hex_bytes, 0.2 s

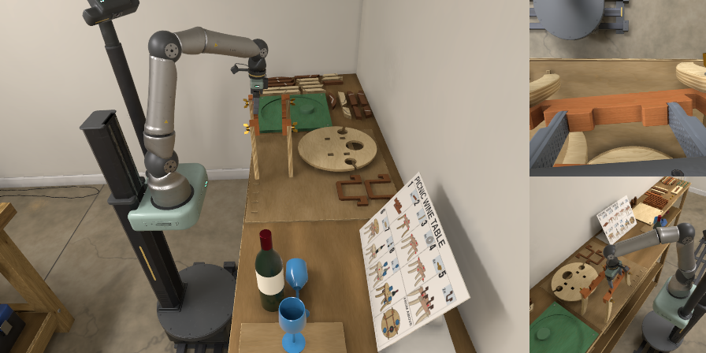R -88 647 1290, -13 99 -2, -6 1 100, 93. Base. Camera 929, -5 62 78, 100 8 0

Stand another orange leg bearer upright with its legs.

82193D8747D580E8C73CD800800800
